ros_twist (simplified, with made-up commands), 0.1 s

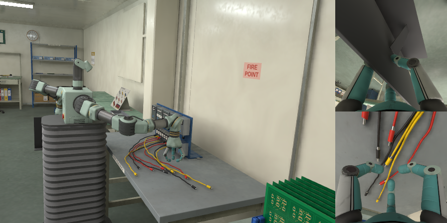R 509 -532 70, 0 -3 -100, 99 14 0, 36, tips 0 -26 133, 22 13 133, -22 13 133. L -64 677 51, -2 25 -97, 3 -97 -25, 0, tips 0 7 146, 5 -6 146, -4 -6 145. Base. Camera -171 -1944 650, 40 90 -18, 92 -39 6

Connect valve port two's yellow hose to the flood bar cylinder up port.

right_twist: {linear: {x: -0.004, y: -0.001, z: -0.112}, angular: {x: 0.00, y: 0.00, z: 0.00}}
right_gripper: {position: 0.035}
right_thumb: {thumb_x: 0.000, thumb_y: 0.000, thumb_z: 0.000}
right_index: {index_x: 0.000, index_y: 0.000, index_z: 0.000}
right_middle: {middle_x: 0.000, middle_y: 0.000, middle_z: 0.000}
left_twist: {linear: {x: 0.000, y: 0.000, z: 0.000}, angular: {x: 0.00, y: 0.00, z: 0.00}}
left_gripper: {position: 0.058}
left_thumb: {thumb_x: 0.000, thumb_y: 0.000, thumb_z: 0.000}
left_index: {index_x: 0.000, index_y: 0.000, index_z: 0.000}
left_middle: {middle_x: 0.000, middle_y: 0.000, middle_z: 0.000}
cmd_vel: {linear: {x: 0.000, y: 0.000}, angular: {z: 0.00}}
